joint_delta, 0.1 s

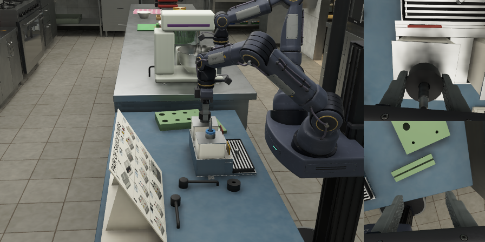R joints 4 -2 -8 108 -21 71 4, 341 -348 270, 0 0 -100, -17 -98 0, 61. L joints -17 53 33 86 -44 69 -118, 440 -67 166, 0 0 -100, 7 100 0, 48. Torso joints 529. Base. Camera 668 1473 820, -8 -91 -40, -100 8 1

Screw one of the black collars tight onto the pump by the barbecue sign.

L531520553499458524235486 B500500500
